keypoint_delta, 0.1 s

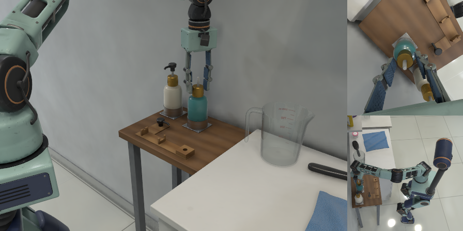R 71 408 1014, 0 100 0, -92 0 -40, 49. Camera 558, -1 45 89, 100 2 0

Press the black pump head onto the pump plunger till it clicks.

R501475497496500511500500501
